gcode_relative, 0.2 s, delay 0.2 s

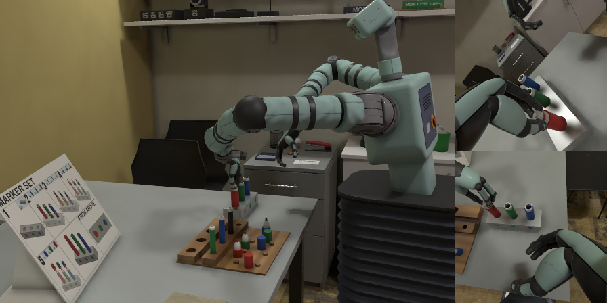R 395 2 172, -46 62 -64, 77 -8 -63, 44, tips 13 11 104, 20 68 105, 6 67 105. L 518 168 115, 1 0 -100, -17 99 0, 11, tips 13 -24 105, 21 -48 106, 6 -47 105. Base. Camera -231 1541 610, 48 -85 -24, -88 -48 -3

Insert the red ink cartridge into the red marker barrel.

T1 G91 G1 X0.0 Y0.0 Z0.0 A0.0 B0.0 C0.0 S43.5
T2 G91 G1 X-6.1 Y18.3 Z12.9 A0.0 B0.0 C0.0 S22.0
T2 M100 (thumb) -0.1 3.9 -0.1
T2 M100 (index) 0.0 -6.0 0.0
T2 M100 (middle) 0.0 -7.0 0.0
